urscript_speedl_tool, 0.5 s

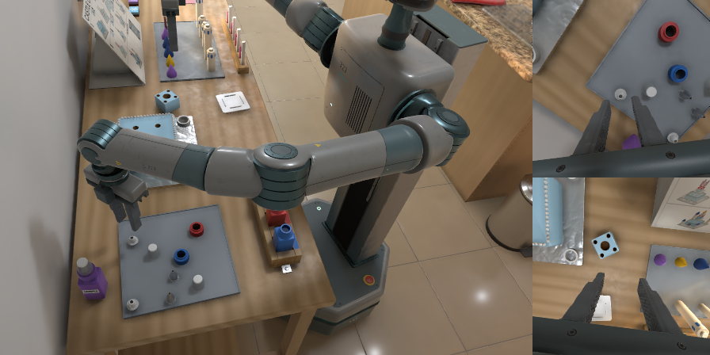R -232 699 1149, 0 100 0, -20 0 98, 56. L -256 813 544, 1 100 1, 88 -1 -48, 36. Base. Camera 1767, 7 75 65, 100 -9 0

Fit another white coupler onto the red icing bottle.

speedl(in_tool([0.000, -0.001, 0.000, 0.00, 0.00, 0.00]), a=5) # right
rq_move(143) # right
speedl(in_tool([-0.001, 0.001, 0.023, 0.00, 0.01, -0.04]), a=5) # left
rq_move(184) # left
set_base([0.000, 0.000, 0.000])
